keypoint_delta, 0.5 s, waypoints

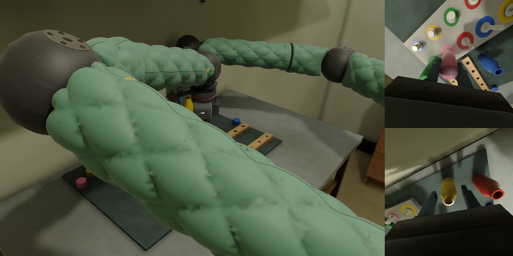R -9 529 1062, 0 100 0, 81 0 59, 58. L 33 494 778, 0 100 0, 3 0 100, 36. Base. Camera 610, 1 51 86, 100 -1 0

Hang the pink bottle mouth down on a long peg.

R500508499500500501500500501 L500516499500499496500499505 B500500500
